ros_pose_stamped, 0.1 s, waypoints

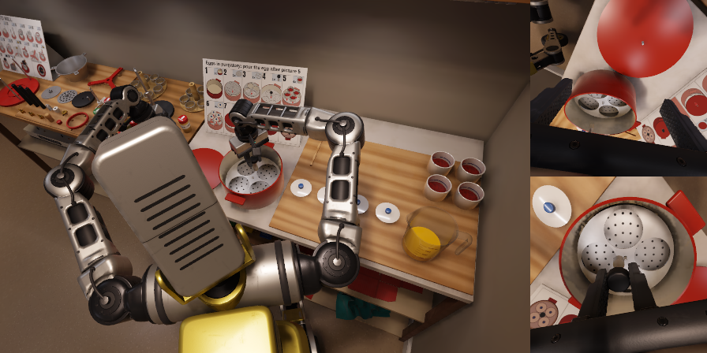R 485 -80 169, -1 -1 -100, -45 89 0, 25. L 566 175 231, -6 -31 -95, 98 -18 0, 110. Base. Camera -163 -129 964, 59 2 -81, -12 -99 -12
right_pose: {position: {x: 0.4847, y: -0.0796, z: 0.1692}, orientation: {x: 0.229, y: -0.973, z: 0.002, w: 0.004}}
right_gripper: {position: 0.0252}
left_pose: {position: {x: 0.5665, y: 0.1748, z: 0.2307}, orientation: {x: 0.757, y: 0.634, z: -0.123, w: 0.102}}
left_gripper: {position: 0.1100}
base: {forward: 0.0000, left: 0.0000, turn_left: 0.000}

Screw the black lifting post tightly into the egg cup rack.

right_pose: {position: {x: 0.5064, y: -0.0612, z: 0.1275}, orientation: {x: 0.284, y: -0.959, z: 0.003, w: 0.000}}
right_gripper: {position: 0.0152}
left_pose: {position: {x: 0.5665, y: 0.1747, z: 0.2306}, orientation: {x: 0.757, y: 0.634, z: -0.123, w: 0.102}}
